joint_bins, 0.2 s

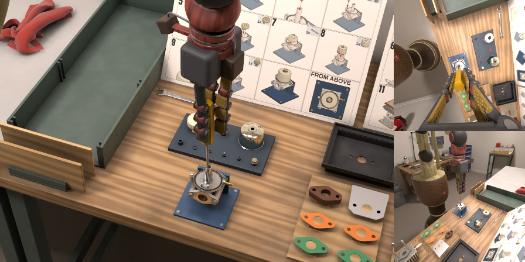R joints 18 9 25 96 0 50 92, 547 -171 199, 0 -1 -100, 94 -34 0, 21. Torso joints 246. Base. Camera -183 -324 947, 68 16 -71, 25 -97 2

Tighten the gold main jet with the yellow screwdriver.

128 128 129 128 128 127 37 22 128 128 128 128
